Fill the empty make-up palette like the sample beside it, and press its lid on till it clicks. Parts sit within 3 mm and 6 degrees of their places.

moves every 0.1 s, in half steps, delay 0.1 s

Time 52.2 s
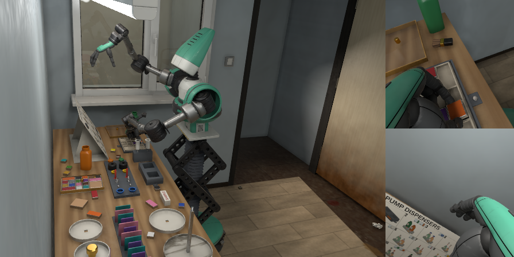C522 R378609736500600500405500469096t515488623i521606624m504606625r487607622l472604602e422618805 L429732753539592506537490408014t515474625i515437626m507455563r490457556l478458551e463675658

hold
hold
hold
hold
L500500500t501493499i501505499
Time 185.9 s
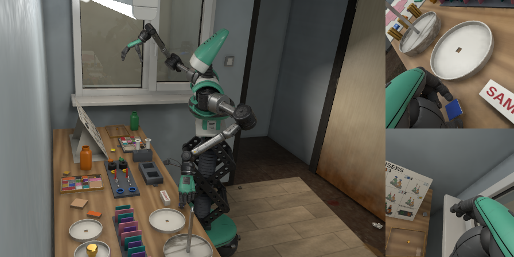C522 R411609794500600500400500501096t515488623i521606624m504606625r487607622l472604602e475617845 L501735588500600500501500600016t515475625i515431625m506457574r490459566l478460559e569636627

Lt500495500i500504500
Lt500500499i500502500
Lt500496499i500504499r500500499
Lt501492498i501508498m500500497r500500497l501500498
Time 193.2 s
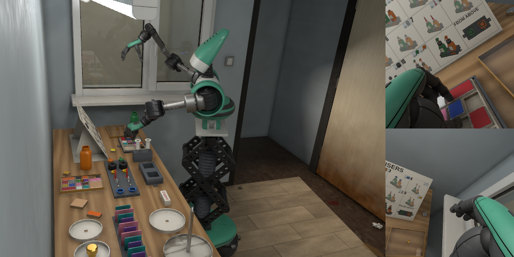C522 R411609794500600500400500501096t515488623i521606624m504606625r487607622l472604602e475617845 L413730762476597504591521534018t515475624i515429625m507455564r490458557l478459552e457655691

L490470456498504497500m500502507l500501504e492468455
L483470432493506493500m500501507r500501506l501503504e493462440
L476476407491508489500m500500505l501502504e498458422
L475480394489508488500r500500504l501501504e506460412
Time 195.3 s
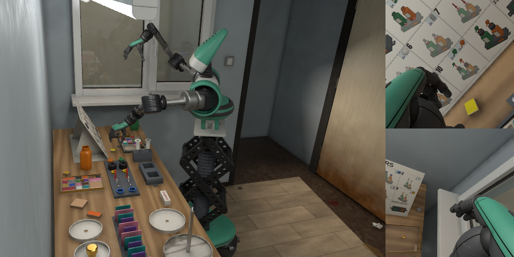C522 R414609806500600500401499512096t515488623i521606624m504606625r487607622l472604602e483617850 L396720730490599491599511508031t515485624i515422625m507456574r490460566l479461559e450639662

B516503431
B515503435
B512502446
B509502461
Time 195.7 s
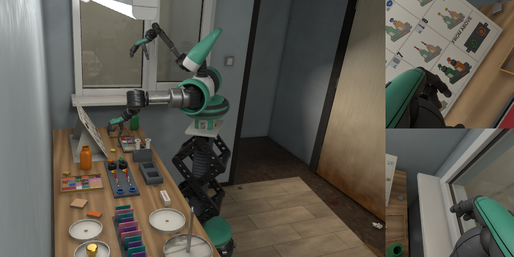C522 R420610827500600500404500530096t515488623i521606624m504606625r487607622l472604602e497617857 L390721754489599493599511491031t515485624i515422625m507456574r490460566l479461559e431639678

B505501480
hold
B500500499
B500500497
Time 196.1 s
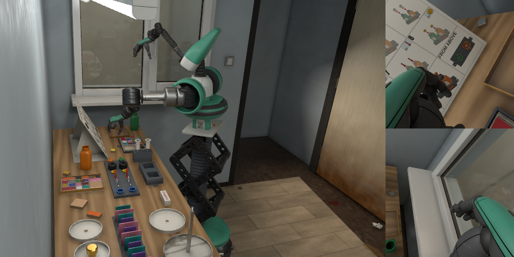C522 R422609830500600500406500533096t515488623i521606624m504606625r487607622l472604602e499617858 L389720759488599493599511487031t515485624i515422625m507456574r490460566l479461559e427639681

B501501494
B502501493
B502501491
B503500489
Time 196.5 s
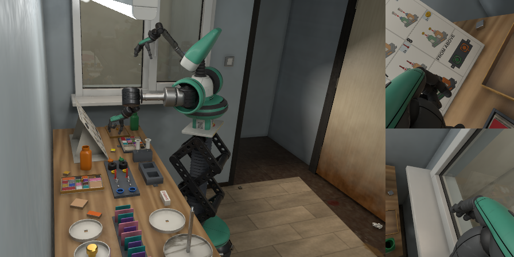C522 R423609832500600500406500535096t515488623i521606624m504606625r487607622l472604602e501617858 L389720761488599494598511485031t515485624i515422625m507456574r490460566l479461559e425639683

B503501487
B503501486
B503501485
B504501484
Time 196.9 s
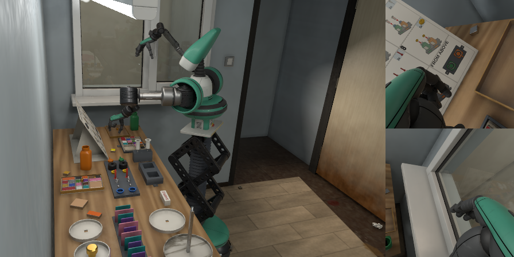C522 R426609836500600500408500538096t515488623i521606624m504606625r487607622l472604602e504617859 L388720767488599494598511481031t515485624i515422625m507456574r490460566l479461559e422639687

B504501483
B504501482
B504501482
B505501481
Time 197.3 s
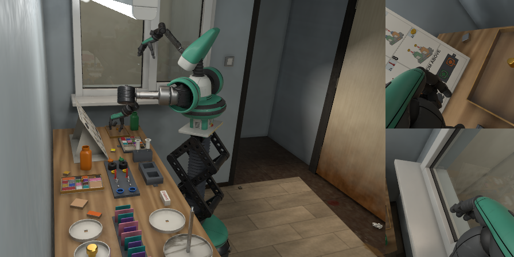C522 R429609841500600500410500543096t515488623i521606624m504606625r487607622l472604602e508617860 L388720773488599495597511477031t515485624i515422625m507456574r490460566l479461559e418639692

B505501481
B504501481
B504501481
B504501481
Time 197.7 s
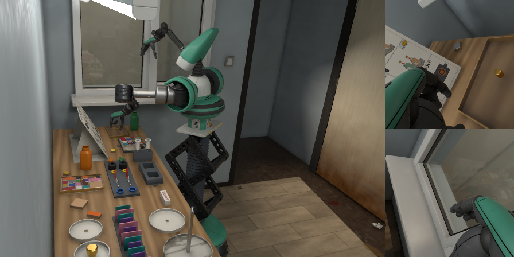C522 R432610846500600500412500547096t515488623i521606624m504606625r487607622l472604602e513617861 L388721781487599495595511472031t515485624i515422625m507456574r490460566l479461559e413639698

B505501482
B504501483
B504501483
B503501484
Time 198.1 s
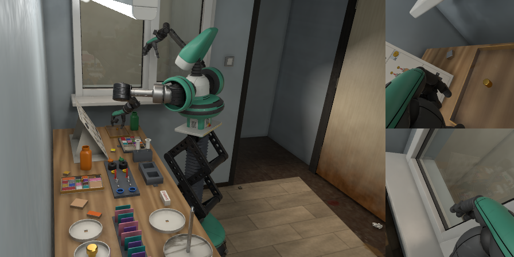C522 R436609851500600500414500552096t515488623i521606624m504606625r487607622l472604602e517617862 L388720788487599496594511467031t515485624i515422625m507456574r490460566l479461559e410639704

B503501485
B503501487
B503501488
B503501490
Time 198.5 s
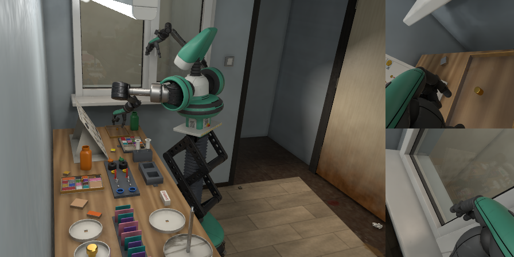C522 R439609854500600500416500555096t515488623i521606624m504606625r487607622l472604602e520617862 L389720793487599496592511463031t515485624i515422625m507456574r490460566l479461559e407639708

B502501491
B502500493
B501500495
B501500497
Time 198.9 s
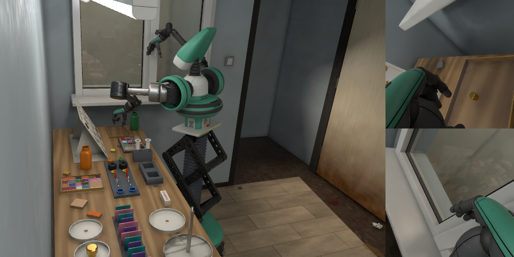C522 R440609856500600501418500557096t515488623i521606624m504606625r487607622l472604602e522617862 L389720796487599497592511461031t515485624i515422625m507456574r490460566l479461559e405639711

hold
hold
B500500499
B500500497
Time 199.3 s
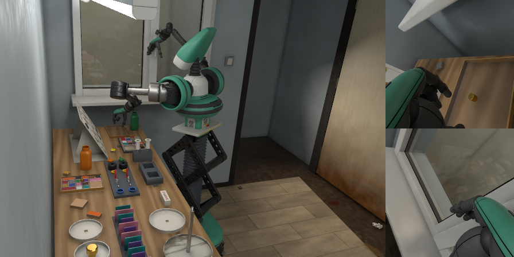C522 R440609856500600501418500557096t515488623i521606624m504606625r487607622l472604602e522617862 L389720796487599497592511461031t515485624i515422625m507456574r490460566l479461559e405639711

B501500496
B501500495
B501501494
B501501493
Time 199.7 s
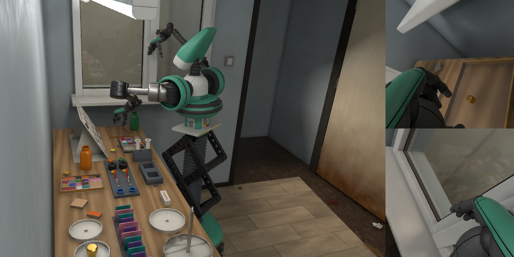C522 R442609857500600500419500558096t515488623i521606624m504606625r487607622l472604602e524617862 L390720798487599497591511460031t515485624i515422625m507456574r490460566l479461559e405639713

B502501492
B502500492
B502500491
B502500491
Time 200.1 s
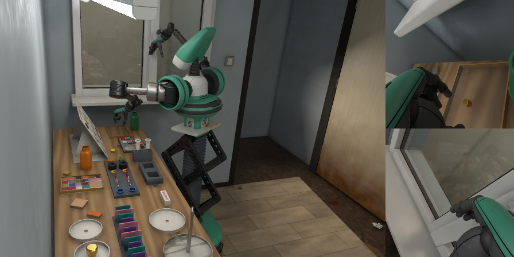C522 R444609859500600501420500560096t515488623i521606624m504606625r487607622l472604602e526617862 L390720801487599497590511458031t515485624i515422625m507456574r490460566l479461559e403639716

B503501491
B502501491
B502501491
B502501491
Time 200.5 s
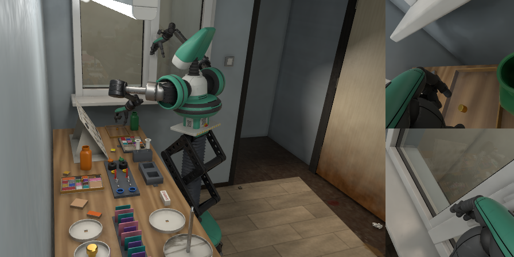C522 R445609861500600501421500562096t515488623i521606624m504606625r488607622l474604602e528617862 L391721804487599498589511456031t515485624i515422625m507456574r490460566l479461559e402639719

B502501491
Rl497501499 B502500491
B502500492
Rl498502499 B502500494
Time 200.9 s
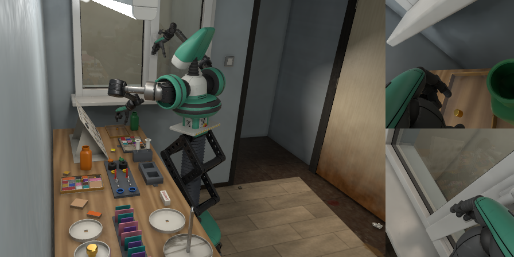C522 R448609863500600501423499564096t515488623i521606624m504606625r489606622l472602603e530617862 L392720808487599498588511453031t515485624i515422625m507456574r490460566l479461559e400639722

Rl499503499 B501500495
Rl500502499 B501500495
Rr497503499
Rr496504499 B501500498
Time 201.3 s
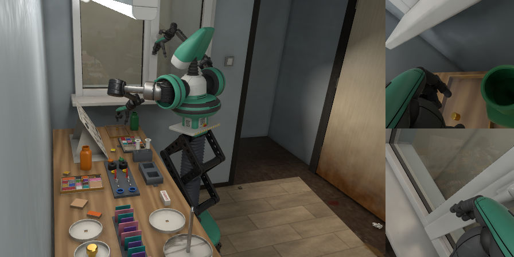C522 R449609863500600501423499564096t515488623i521606624m504606625r489604622l471604602e531617862 L392720809487599498587511452031t515485624i515422625m507456574r490460566l479461559e400639724

hold
Rr496505498
Rr497506498
Rr497507498
hold
Rr498508497
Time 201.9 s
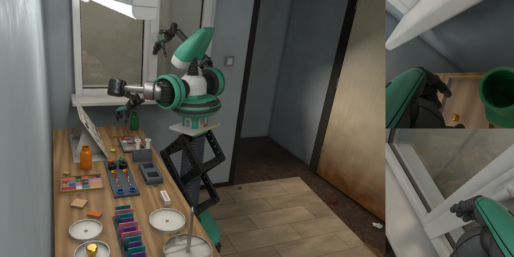C522 R449609863500600501424499565096t515488623i521606624m504606625r487605622l472604602e531617862 L392720810487599498587511452031t515485624i515422625m507456574r490460566l479461559e399639724

Rr498508497
hold
Rr498509497
hold
Rr498510497
R499500503r498510496 L494498502
L480496499
R498500504 L459490496497500499500
L438482494494504499500
L417476491490506499500
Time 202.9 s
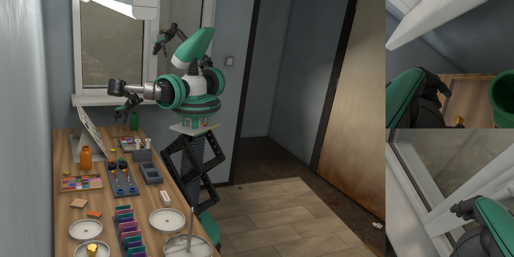C522 R449609863500600501424500565096t515488623i521606624m504606625r487607622l472604602e531617862 L387719809487599497587510452031t515485624i515422625m507456574r490460566l479461559e399637721

L400470490486508500500e498476489
L388468488484510501500e499474491
L384466489484510501500e500480500
L388470488484510501500e502486506
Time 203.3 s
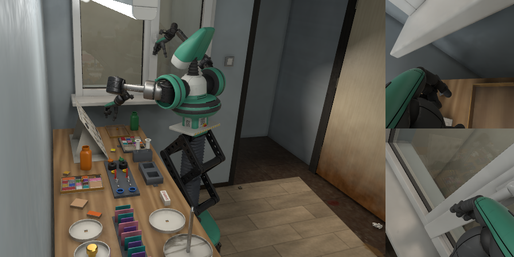C522 R449609863500600501424500565096t515488623i521606624m504606625r487607622l472604602e531617862 L367713806486598488584506446031t515485624i515422625m507456574r490460566l479461559e399633720

L400472490484508501500
Rr499509497 L418476493487508502500
L438482494491506501500
L457488497494504502500
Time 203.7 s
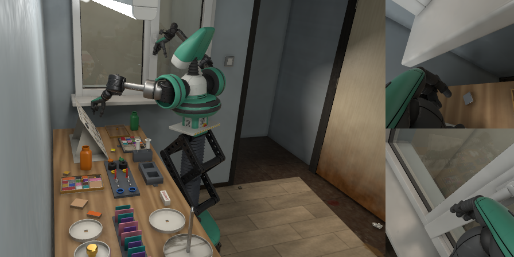C522 R449609863500600501424500565096t515488623i521606624m504606625r487607622l472604602e531617862 L348707804485597479581500441031t515485624i515422625m507456574r490460566l479461559e399632722

L472494497
L483496500
hold
Rr499508497
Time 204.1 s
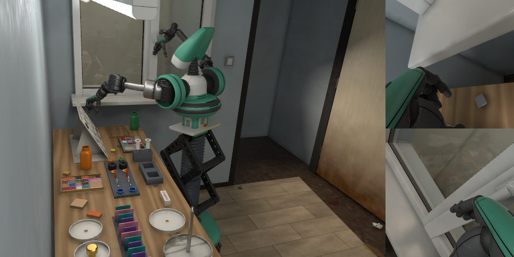C522 R450609863500600501424500565096t515488623i521606624m504606625r487607622l472604602e531617862 L343706803484596478580500440031t515485624i515422625m507456574r490460566l479461559e399633723

Rr499507497
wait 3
L498502501
L497502502
hold
hold
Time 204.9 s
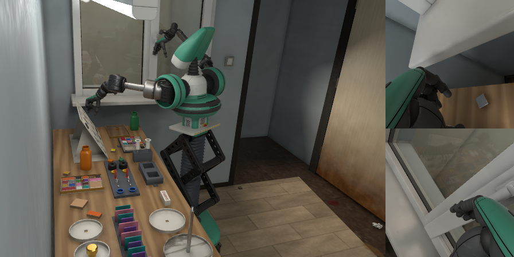C522 R449609863500600501424500565096t515488623i521606624m504606625r488607622l472604602e531617862 L343706803484596478580500440031t515485624i515422625m507456574r490460566l479461559e399633724

hold
L493520504
L487542509500502500500
L480570513500508500500
L475582517500512500500
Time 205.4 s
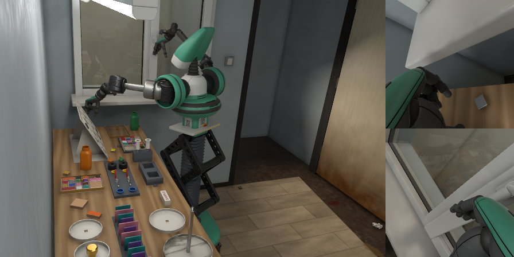C522 R450609863500600501424500565096t515488623i521606624m504606625r488607622l472604602e531617862 L341711804484596478580500440031t515485624i515422625m507456574r490460566l479461559e400637727

L477584516500514500500
L480572513503512501500e514542532
L488552508
L493532504501504502500
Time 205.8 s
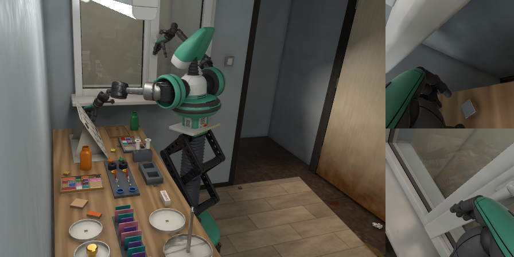C522 R449609863500600501424500565096t515488623i521606624m504606625r488607622l472604602e531617862 L337726807482596480574500433031t515485624i515422625m507456574r490460566l479461559e403646733

L498514504
hold
Rr498508496
hold
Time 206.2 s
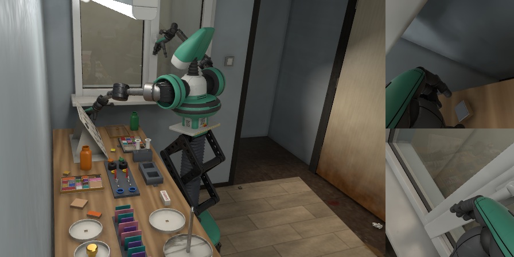C522 R449609863500600501424500565096t515488623i521606624m504606625r487606621l472604602e531617862 L337729807481596480574500432031t515485624i515422625m507456574r490460566l479461559e403647734

hold
L497512499t500495500i500505500
L497524499
Rr499509497 L498530501i500505500
L499524503t500496500i500505500
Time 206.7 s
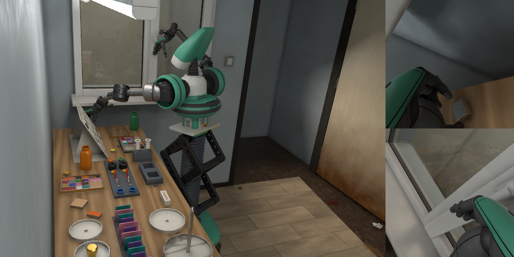C522 R450609863500600500424500565096t515488623i521606624m504606625r487606621l472604602e531617862 L337733807481596480574500432024t515481624i515426625m507456574r490460566l479461559e404650735

L498516501t500496500i500505500
Li500505500
L498504501499498498500t500496500i500506500
Lt500496500i500505500
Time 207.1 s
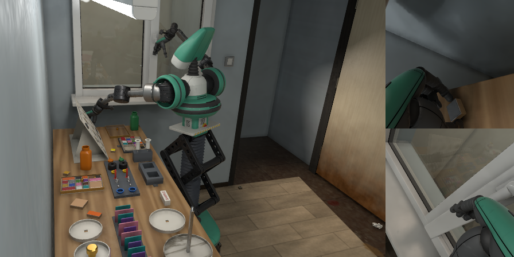C522 R450609863500600500424500565096t515488623i521606624m504606625r488607621l472604602e531617862 L336735807482596480574500433017t515477624i515432626m507456574r490460566l479461559e405651736

Li500506500
L498500501t500499500i500501500
Rr498509498 Lt500497499i501505498
Lt500492498i501509497m500500497r500500498l500499498
Lt501488497i502512496r500500497l501500497
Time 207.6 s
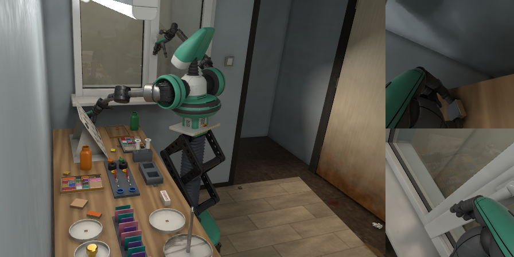C522 R450609863500600501424500565096t515488623i521606624m504606625r487608622l472604602e531617862 L336735807482596479574499433014t515475624i515436625m507456574r490460566l479461559e405652736

Rr499507497 Lm500500497l501500497
Li502510498m500500497r500500497l501500498
Lm500500497r500500497l500500498
Rr499507496 Lm500500497l500500498
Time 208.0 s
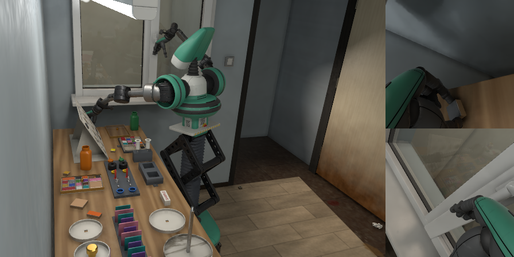C522 R449609863500600501424500565096t515488623i521606624m504606625r488608622l472604602e531617862 L336735807482596479574499433013t515474624i516436625m507456570r490460562l479461556e405652736

L500492500i501511497m500500497r500500497l500500498
Rr499507496 L501476502
L507454500501498502500m500500497r500499497l500499498
L521432498503490501500
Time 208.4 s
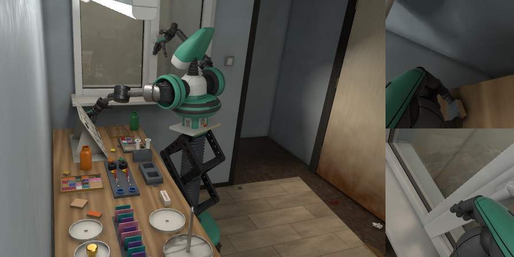C522 R449609863500600501424500565096t515488623i521606624m504606625r488606621l472604602e531617862 L337732807482596479574500433013t515474624i516436626m507456566r490460559l479461554e404648734

Rr498509497 L546424493504484502500m500500497l500499498e476434453
L577426492504480502500e481432450
L603444489504478502500m500499498r500499499l500499499e486446454
L619466487506476501500e492464467
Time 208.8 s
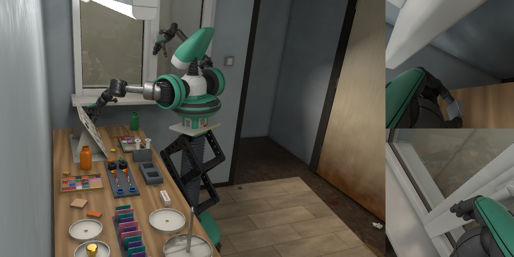C522 R449609863500600500424500565096t515488623i521606624m504606625r487607621l472604602e531617862 L348717805482596481581503441013t515474624i515436626m507456563r490459557l478459552e399636724

L626486487506476501500e497478481
L626496487504476502500r499499499e499490496
L619506487502478503500e501500509
L607512491502480503500e503506519
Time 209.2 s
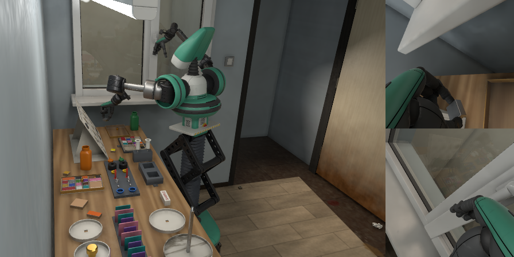C522 R450609863500600500424500565096t515488623i521606624m504606625r487607621l472604602e531617862 L372714802483597482589507455013t515474624i515436626m507455562r490458556l478459551e399634722

L585516494504484502500e505510521
L560522496503488501500
L537524497500492500500
Rr499508498 L519520499
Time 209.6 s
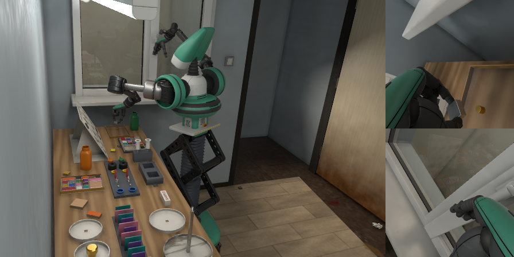C522 R450609863500600500424500565096t515488623i521606624m504606625r487607621l472604602e531617862 L388718801483597484593510465013t515474624i515436626m507455562r490458556l478459551e400636726

L506514501
hold
Rr499507497
hold
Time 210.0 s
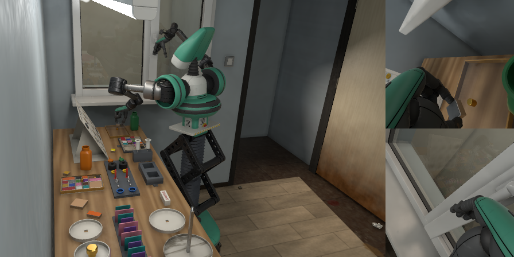C522 R449609863500600501424499565096t515488623i521606624m504606625r487607622l472604602e531617862 L389720801483597483593510465013t515474624i515436626m507455562r490458556l478459551e400637726

hold
Rr499507497 B498501504
B492502517
B484504535
B476505552
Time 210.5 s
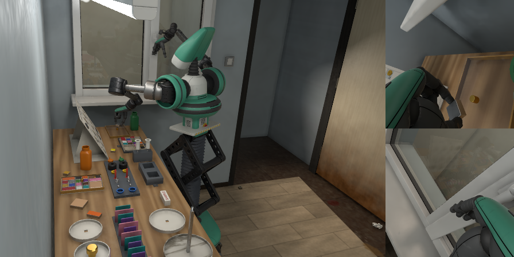C522 R445610860500600500421500562096t515488623i521606624m504606625r486613620l472604602e528617861 L388720794484597481595510470013t515474624i515436626m507455562r490458556l478459551e403637719

Rr501497501 B471506563
Rr501494502 B468507570
Rr501494502 B468507570
B470506564
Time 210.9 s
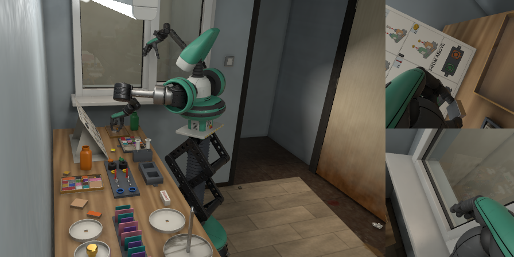C522 R434609834500600501411500546096t515488623i521606624m504606625r487609621l472604602e514617852 L390720759488597480599510488013t515474624i515436626m507455562r490458556l478459551e417637690

B476505553
B484504537
B493502518
hold
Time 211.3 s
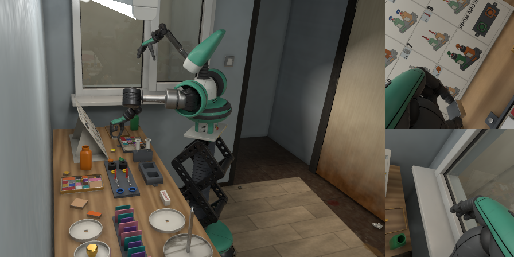C522 R430609819500600501407499536096t515488623i521606624m504606625r488607621l472604602e506617845 L394720740490597479599510499013t515474624i515436626m507455562r490458556l478459551e428637673

hold
hold
hold
hold
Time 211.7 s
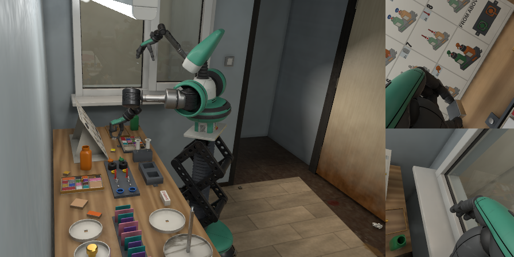C522 R428610820500600500407500536096t515488623i521606624m504606625r488607621l472604602e506617846 L393720741490597478600510498013t515474624i515436626m507455562r490458556l478459551e428637674

hold
hold
hold
L511500512
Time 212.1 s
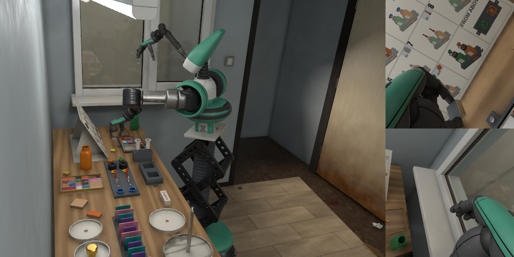C522 R429609820500600500407500536096t515488623i521606624m504606625r488607621l472604602e507617846 L393720740490597478600510498013t515474624i515436626m507455562r490458556l478459551e428637674

L523502523500498500500
L541504543502490503500
L552504556502478506500
L568508572502470511500e507530596
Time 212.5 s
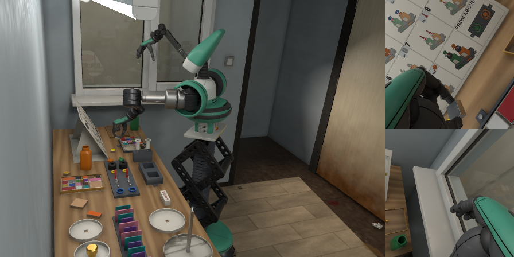C522 R429609820500600501407500536096t515488623i521606624m504606625r488607621l472604602e506617846 L400721748490597479599511506013t515474624i515436626m507455562r490458556l478459551e428640682

L574508581502464511500e516534610
L571510577502466511500e524538607
L563510566501468509500e529538594
L547512548501476509500t502490498r500499500e528532570
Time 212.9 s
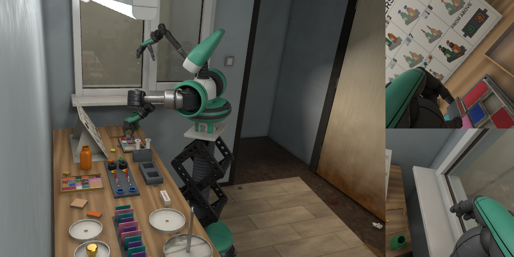C522 R429610820500600500407500536096t515488623i521606624m504606625r488607621l472604602e506617846 L414723762489597477594518529013t515474624i515436626m507455562r490458556l478459551e433647703

L532514534502484506500e525524551
L518514519
L509512511500498500500
hold
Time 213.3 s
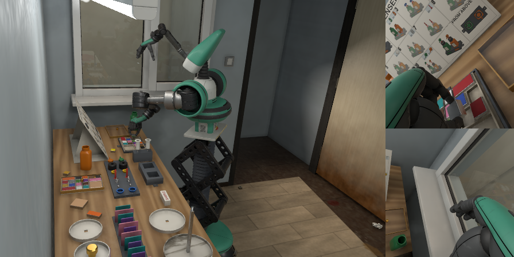C522 R429609820500600500407500536096t515488623i521606624m504606625r488607621l472604602e506617846 L419726767488597477591520536014t516474624i515436625m507455562r490457556l478459551e436651710

hold
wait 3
L502500499
L503498498
hold
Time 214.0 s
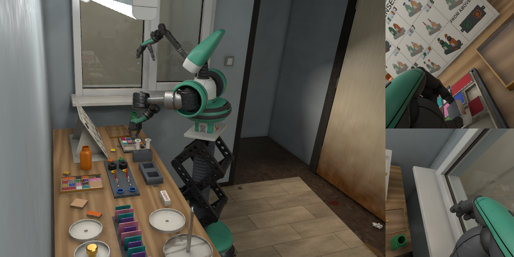C522 R429609820500600500407500536096t515488623i521606624m504606625r488607621l472604602e507617846 L419726767488597477591520536014t516474624i515436625m507455562r490457556l478459551e436651710

hold
hold
L498504497500502500500
L498510494500504500500
L498516494
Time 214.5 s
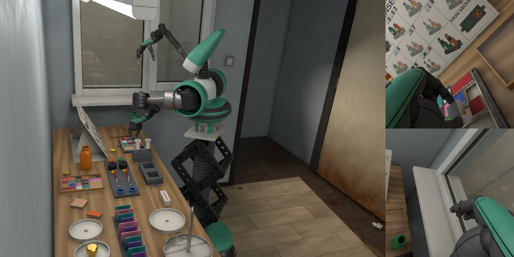C522 R429609820500600500407500536096t515488623i521606624m504606625r488607621l472604602e507617846 L419727767488597477592520534014t516474624i515436625m507455562r490457556l478459551e436651709

L499518498
L500516500
L501510502
L501506502t500489498
